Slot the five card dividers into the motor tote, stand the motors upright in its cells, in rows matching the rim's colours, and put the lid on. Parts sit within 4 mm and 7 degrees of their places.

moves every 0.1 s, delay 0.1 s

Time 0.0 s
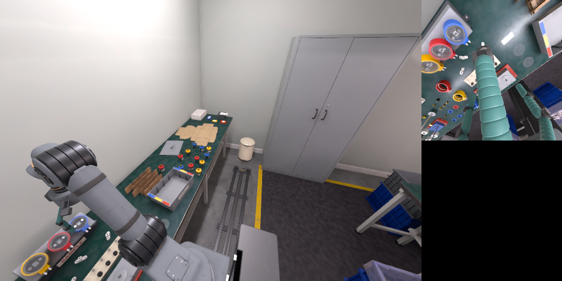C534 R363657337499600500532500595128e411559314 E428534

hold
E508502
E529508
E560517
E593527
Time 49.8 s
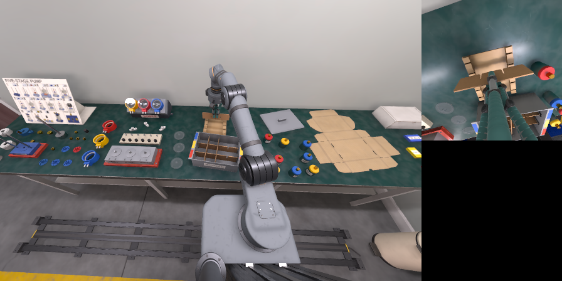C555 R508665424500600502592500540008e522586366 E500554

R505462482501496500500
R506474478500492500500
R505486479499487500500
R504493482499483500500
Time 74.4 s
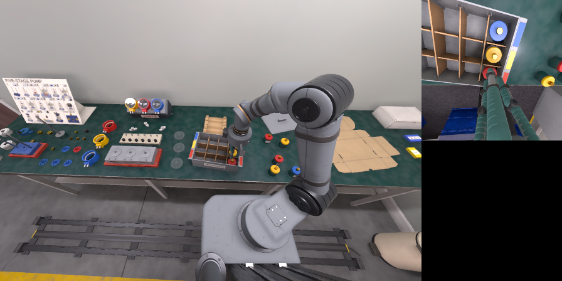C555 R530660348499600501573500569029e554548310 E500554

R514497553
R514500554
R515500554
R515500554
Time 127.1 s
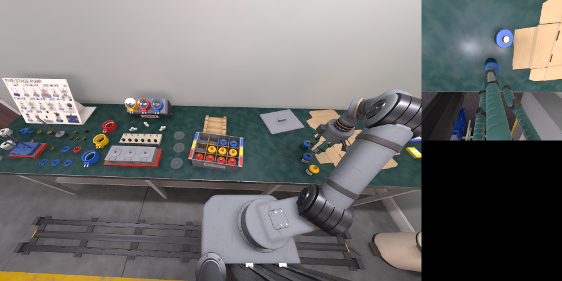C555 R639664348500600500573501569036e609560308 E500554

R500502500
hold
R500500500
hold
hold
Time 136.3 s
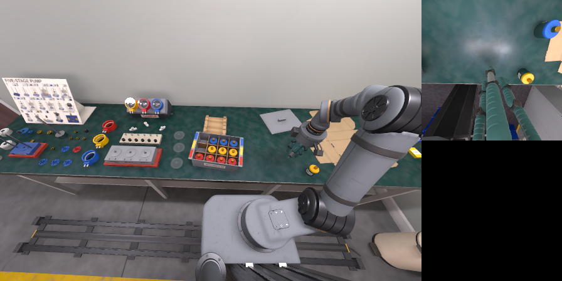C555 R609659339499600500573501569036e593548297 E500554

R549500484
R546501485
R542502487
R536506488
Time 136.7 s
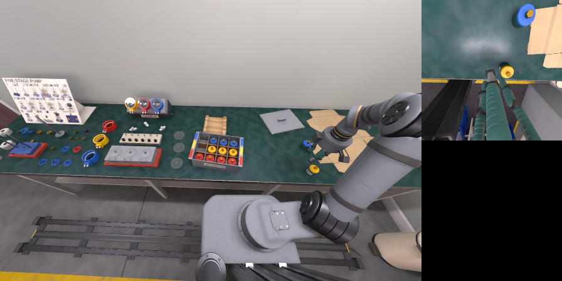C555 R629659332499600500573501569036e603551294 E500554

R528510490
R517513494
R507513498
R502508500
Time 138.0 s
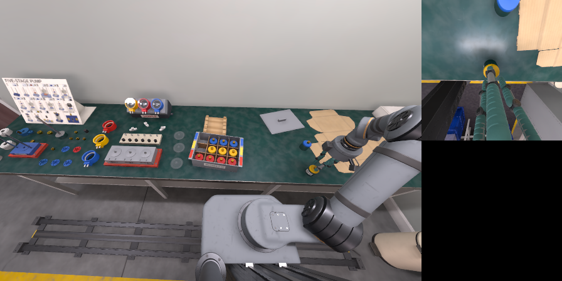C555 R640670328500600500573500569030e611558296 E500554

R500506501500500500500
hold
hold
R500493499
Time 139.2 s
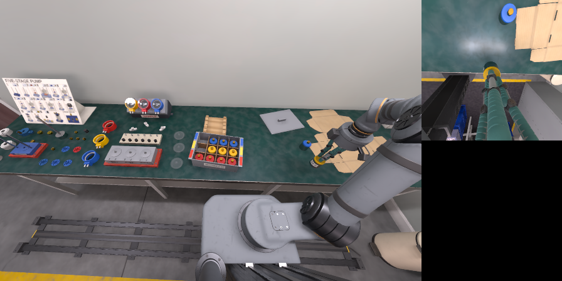C555 R628647331500600500573499569014e596546289 E500554

R445498512
R444500512
R445500512
R445499511
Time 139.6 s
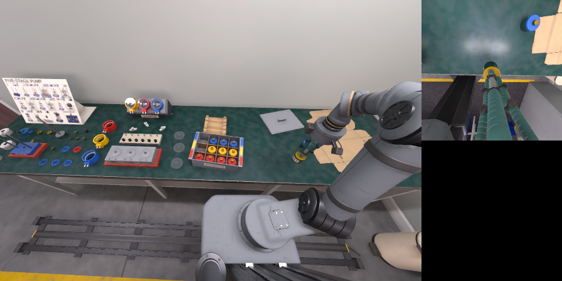C555 R604646337501600500573499569014e585542289 E500554

R445499511
R446499512
R446499512500500500500
R445500512
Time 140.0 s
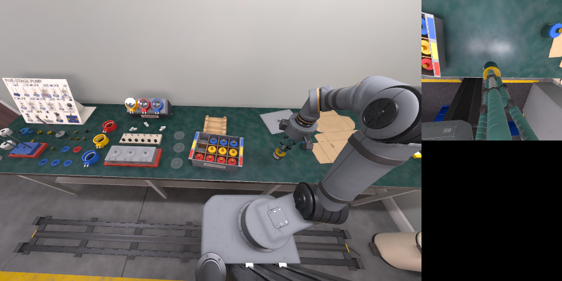C555 R580646342500600500573500569014e576541293 E500554

R445500512e483503514
R446499512
R446499511
R445499512
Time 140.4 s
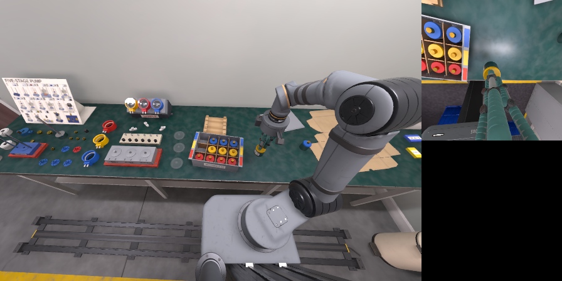C555 R557646347501600500573499569014e568542300 E500554

R445500512
R446500512
R446499512
R445499512
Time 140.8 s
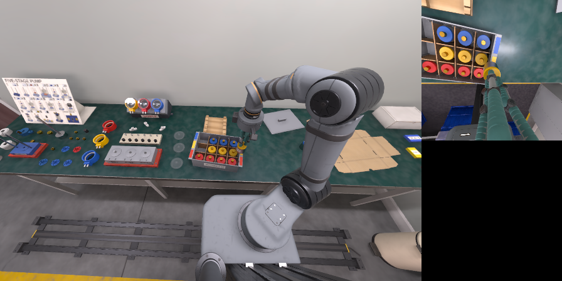C555 R533646352501600500573500569014e556544309 E500554

R445500512
R446500512
R446499512
R447499511
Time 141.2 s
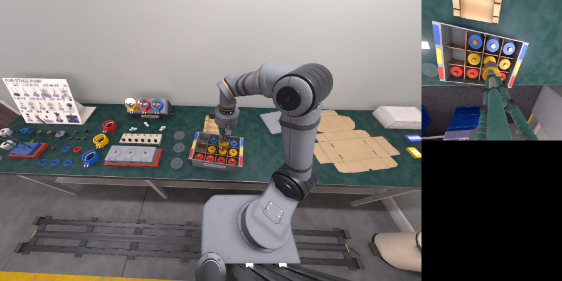C555 R509646358500600499573500569014e540548319 E500554

R449500511
R457503509
R465506507e475513511
R478509505e484512508
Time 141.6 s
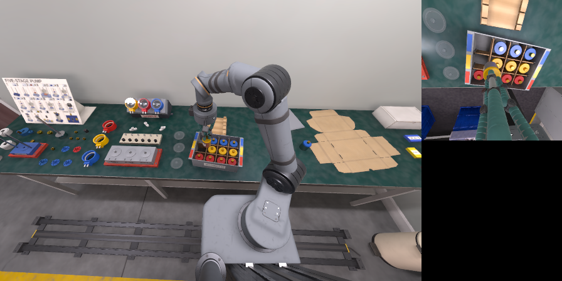C555 R489647362500600499573500569014e527553325 E500554

R489510503
R496507501
hold
hold
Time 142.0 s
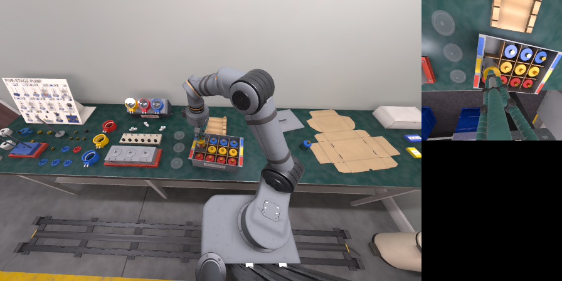C555 R484651363500600500573500569014e524555327 E500554

hold
R501499500
hold
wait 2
R500504499
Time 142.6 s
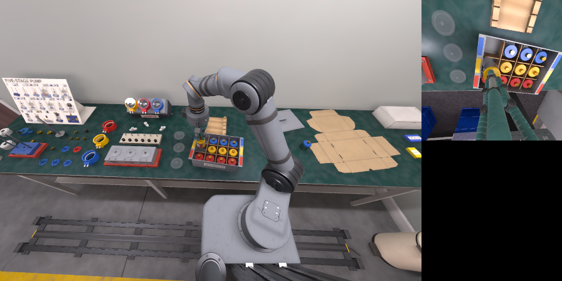C555 R484651363500600500573500569014e524555327 E500554

R501510499
R501519499
R500526500
R500530500
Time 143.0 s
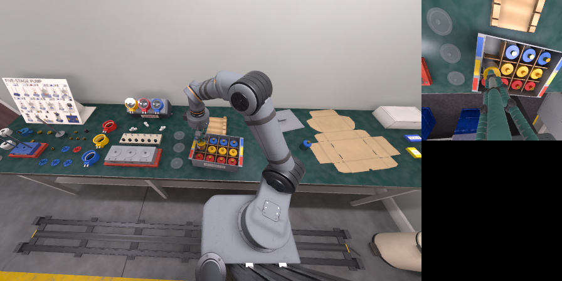C555 R484657363500600500573500569014e523557328 E500554

R501530499
R501524499
R500516499
R500510500
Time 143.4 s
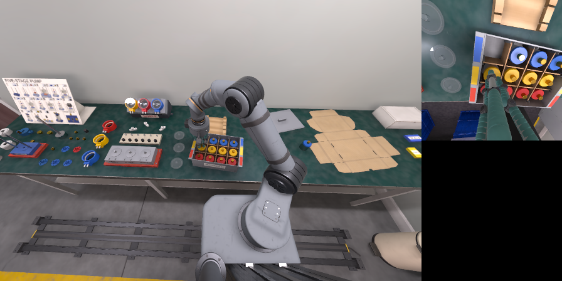C555 R484669363500600500573500569014e520563331 E500554

R500508500500500500510
hold
hold
R500500500
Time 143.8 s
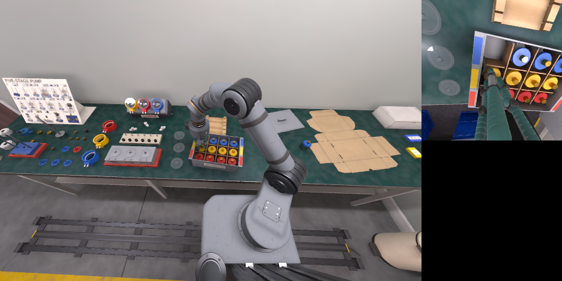C555 R484671363500600500573500569025e520564331 E500554

hold
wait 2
R500493500
R502485500
R508475500
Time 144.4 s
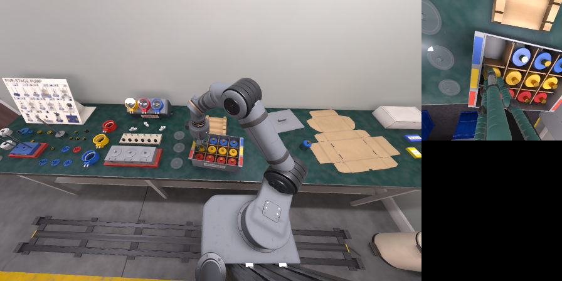C555 R484669363500600500573500569025e521562330 E500554

R518470501500500500511
R533477502
R547488503
R553496503
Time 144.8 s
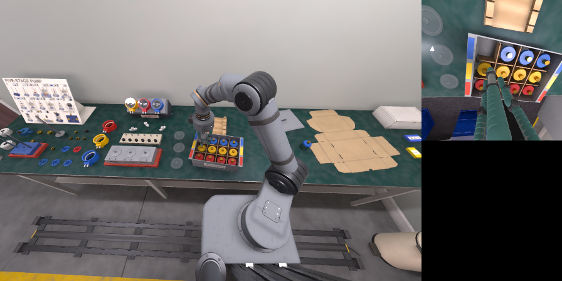C555 R495659364499600500573500569035e532555327 E500554

R555499503
R554500502
R554500503
R554500503
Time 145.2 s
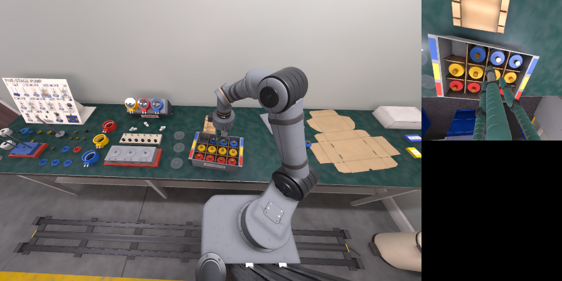C555 R518659365499600500573500569036e546552324 E500554

R555500503e531498494
R554500503e531501493
R555500503
R554500503
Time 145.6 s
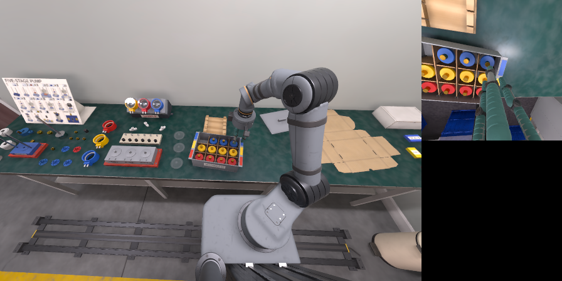C555 R542659366499600500573500569036e560551321 E500554

R554500503
R554500503
R555500503
R555500503
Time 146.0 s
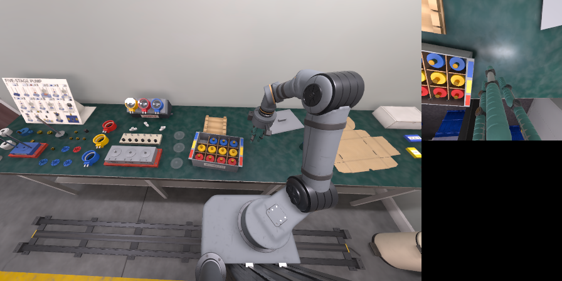C555 R566659367500600500573500569036e572551319 E500554

R554500503
R554500503
R554500503
R555500504500500500500
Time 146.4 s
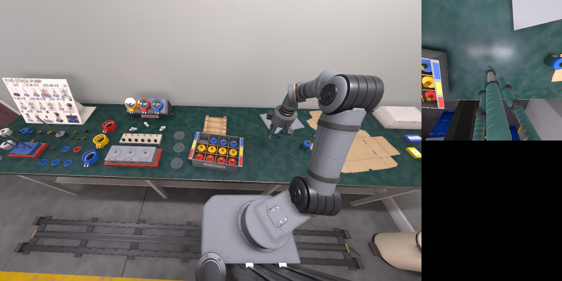C555 R590659368500600500573500569036e584554320 E500554

R555500503
R555501503
R554501503
R554500504
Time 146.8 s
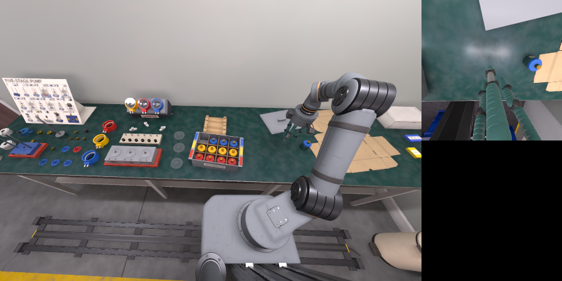C555 R613659369499600500573501569036e596559322 E500554

R554500504
R551501503
R547502503
R540506503
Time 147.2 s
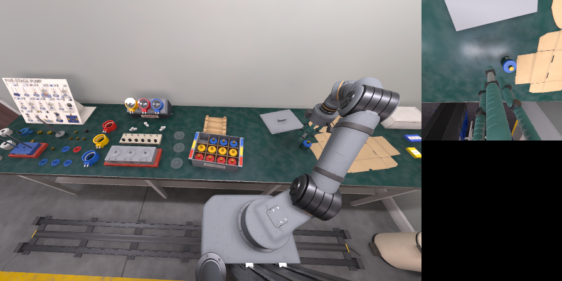C555 R636659370499600500573501569036e608567325 E500554

R532510502
R520513501
R509513501e507512500
R502509501
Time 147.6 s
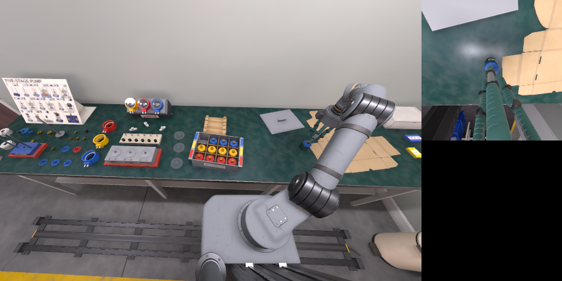C555 R648664370499600500573501569036e613575326 E500554

hold
hold
hold
hold
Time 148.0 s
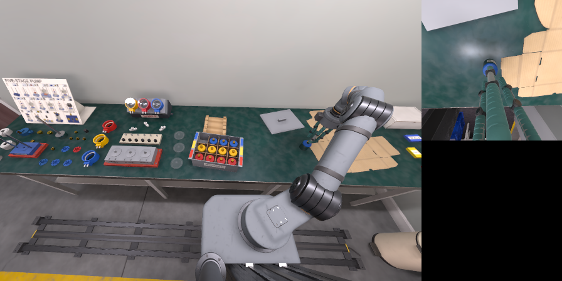C555 R648665370500600500572500569036e614575326 E500554

R500505500
R499511501500500500496
R498516501
R499516500500500500464
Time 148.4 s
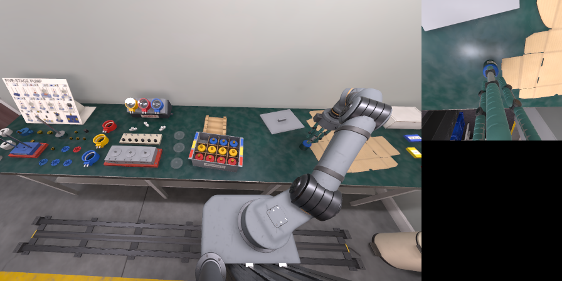C555 R648668371500600500573500569034e614576327 E500554

R500511499
R500506500
hold
hold
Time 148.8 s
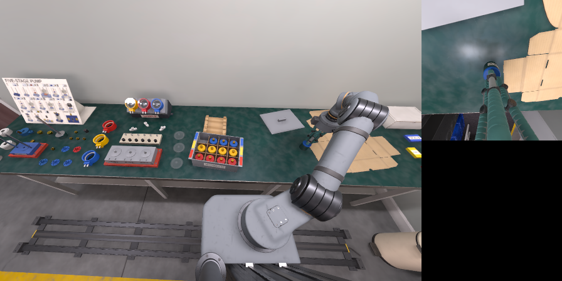C555 R648672371500600500573500569015e615578327 E500554

R500494500
R500484500
R500468500
R497455500
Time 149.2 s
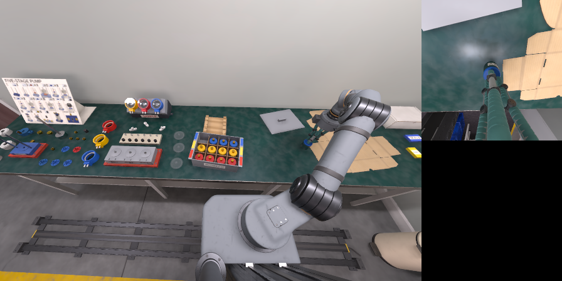C555 R647665370500600500573500569015e613574326 E500554

R488450501
R476454502
R461468502
R449483502
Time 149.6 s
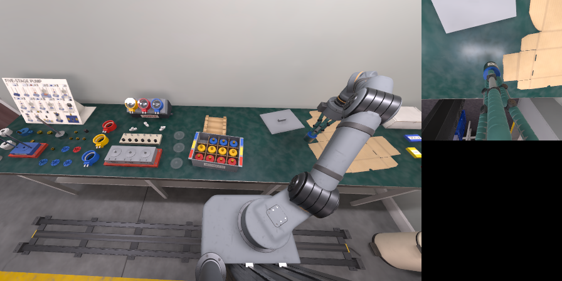C555 R638647371500600500573499569015e605563323 E500554

R444494502
R444498502
R444499502e474488495
R444499502
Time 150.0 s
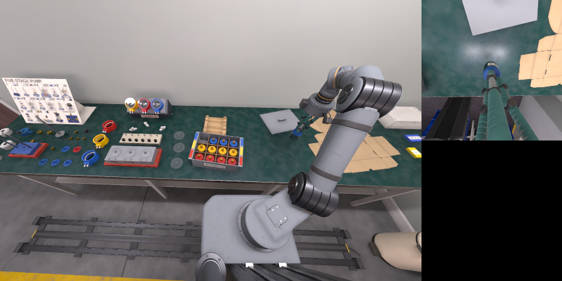C555 R614646372501600500573499569015e592555320 E500554

R443499502
R443499502
R444499502
R444499502
